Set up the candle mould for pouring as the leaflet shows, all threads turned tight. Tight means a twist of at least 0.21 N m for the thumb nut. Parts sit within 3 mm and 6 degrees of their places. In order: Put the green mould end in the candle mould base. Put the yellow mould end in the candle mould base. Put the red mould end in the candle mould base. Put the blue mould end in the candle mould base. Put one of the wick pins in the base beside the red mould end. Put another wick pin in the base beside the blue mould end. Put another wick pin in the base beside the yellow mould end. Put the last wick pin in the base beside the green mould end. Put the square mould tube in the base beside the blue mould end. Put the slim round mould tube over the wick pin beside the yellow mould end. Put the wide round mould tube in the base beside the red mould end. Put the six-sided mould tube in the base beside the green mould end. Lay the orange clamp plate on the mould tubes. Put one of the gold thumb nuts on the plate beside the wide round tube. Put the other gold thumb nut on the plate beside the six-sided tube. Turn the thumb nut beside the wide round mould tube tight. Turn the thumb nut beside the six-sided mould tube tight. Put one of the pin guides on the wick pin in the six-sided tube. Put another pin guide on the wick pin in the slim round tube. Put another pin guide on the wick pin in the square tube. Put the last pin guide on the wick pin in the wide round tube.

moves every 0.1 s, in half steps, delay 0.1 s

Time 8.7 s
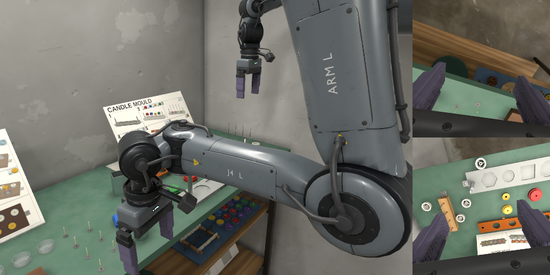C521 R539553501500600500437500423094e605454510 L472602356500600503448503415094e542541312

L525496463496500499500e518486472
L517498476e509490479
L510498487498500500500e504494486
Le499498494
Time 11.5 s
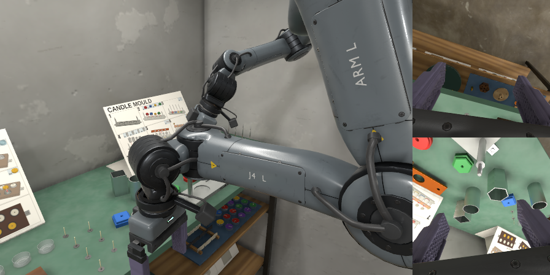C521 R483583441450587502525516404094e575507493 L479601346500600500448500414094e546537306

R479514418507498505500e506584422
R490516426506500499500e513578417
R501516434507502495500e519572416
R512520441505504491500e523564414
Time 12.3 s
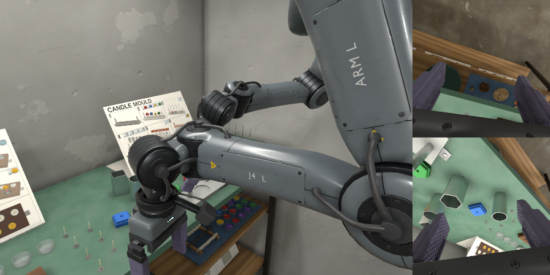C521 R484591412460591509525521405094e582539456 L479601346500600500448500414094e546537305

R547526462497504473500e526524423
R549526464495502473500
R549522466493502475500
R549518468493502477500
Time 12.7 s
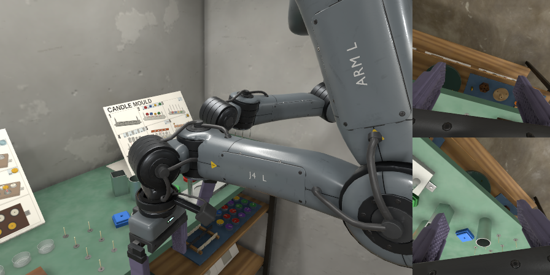C521 R493596405477597508525514404094e588544439 L479601346500600500448500414094e546537306

R546516472495500477500
R540514475494498481500
R533510478494500485500
R526506483496500487500e513500478
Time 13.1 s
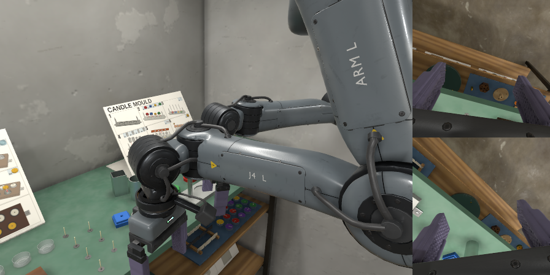C521 R504600398494600502527504404094e592546427 L479601346500600500448500414094e546537306

R518504488497500492500
R509502493499500496500
hold
hold
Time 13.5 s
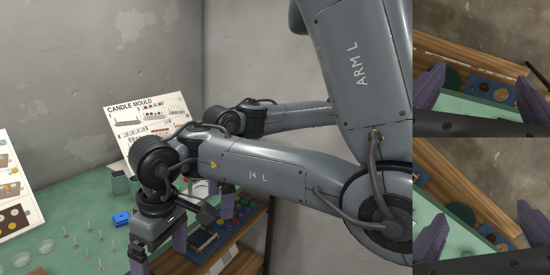C521 R508601395500600500527500404094e594546423 L479601346500600500448500414094e547537306

hold
R500498500 L500498500
R500488500e500488498 L500486500e499486496
R500470500e500470498 L500470500e500470498
R498458500e500460500 L500460500e498460498
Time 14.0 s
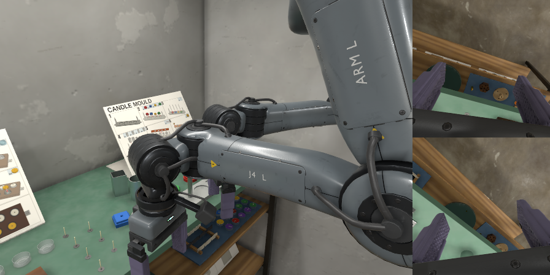C521 R508600395500600500527500404094e594545423 L479600346500600500448500414094e546536305

R500460502e502460500 L500458500e498460498
R500468500e502462502 L500466500e505462509
R500482500e500476502 L500482500e507478511
Re500492500 Le501494504
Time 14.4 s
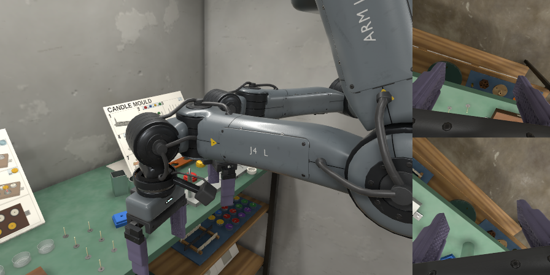C521 R508591395500600500527500404094e594536423 L479591346500600500448500414094e546528305

hold
hold
hold
hold
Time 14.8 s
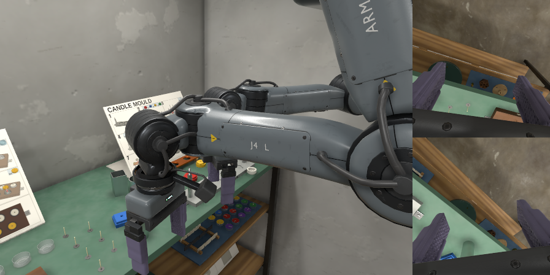C521 R508590395500600500527500404094e594535423 L479590346500600500448500414094e546527306

B504499498
B514498495
B526497491
R495498505500500500500 B538495486
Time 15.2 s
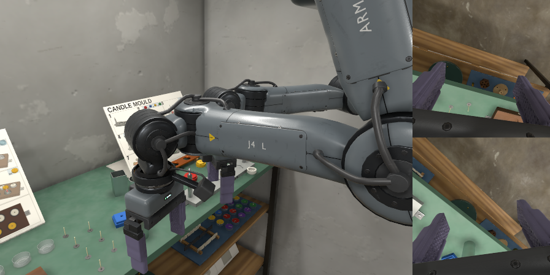C521 R507591397500600500526500404094e592535424 L477591348500600500448500415094e544527308

B548493482
B555492480
B560491478
B562491477
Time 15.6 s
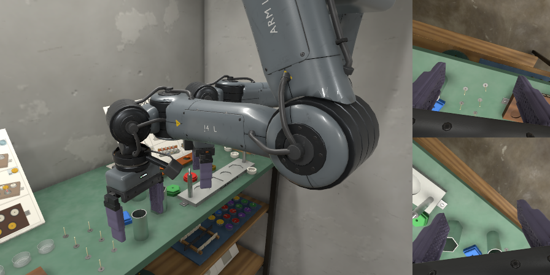C521 R494590416500600500521500402094e581535438 L462590368500600500443500418094e528527324

B562491478
B559491479
B552492481
B544493483
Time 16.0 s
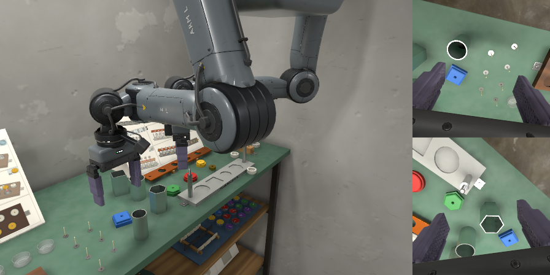C521 R479590442500600500515500401094e568535457 L444590397500600500438500422094e506527348

B534495487
B524497491
B511499496
hold
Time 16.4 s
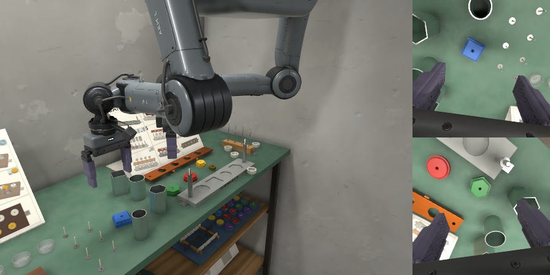C521 R471590458500600500510500401094e561535469 L434590414500600500435500424094e494527362

hold
hold
hold
hold
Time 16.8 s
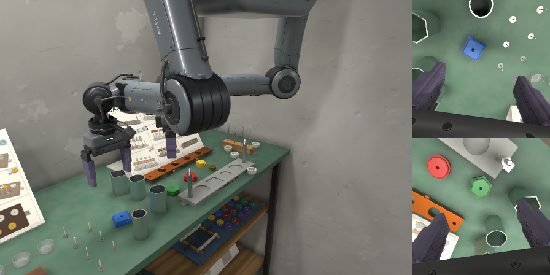C521 R471590457500600500510500401094e561535470 L434590414500600500435500424094e494527362

hold
R498502502500506498500
R494506503500514498500
R494524501501526496500
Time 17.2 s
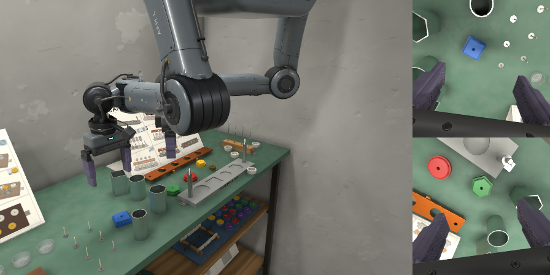C521 R471591458501600500507500400094e560535470 L434590414500600500435500424094e494527363

R500546500499538492500
R502560498497548490500
R500570498497552490473
R500584500499538492500
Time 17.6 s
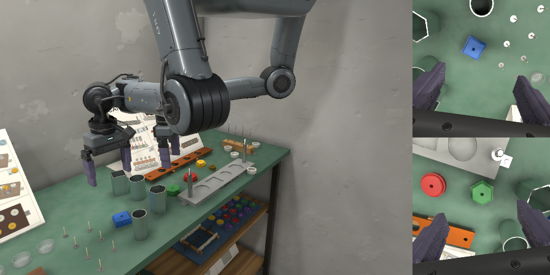C521 R471602458507600498476500403094e557535469 L434590414500600500435500424094e494527363

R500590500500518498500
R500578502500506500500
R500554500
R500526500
